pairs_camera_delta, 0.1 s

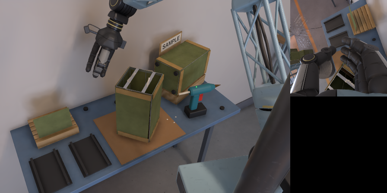R -192 -103 1038, -41 86 29, -18 -39 90, 12, tips 0 -19 176, 30 17 178, 0 16 179, -30 17 178. Base. Camera 986, 3 -76 -65

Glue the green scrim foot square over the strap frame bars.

position x=-58 y=+29 z=+9 rotation rx=+6.6 ry=+1.9 rz=-8.1 thumb thumb_x=+0 thumb_y=+0 thumb_z=+1 index index_x=+0 index_y=+0 index_z=+0 middle middle_x=+0 middle_y=+0 middle_z=+0 ring ring_x=+0 ring_y=+0 ring_z=+0 | base forward=+0 left=+0 turn_left=+0.0
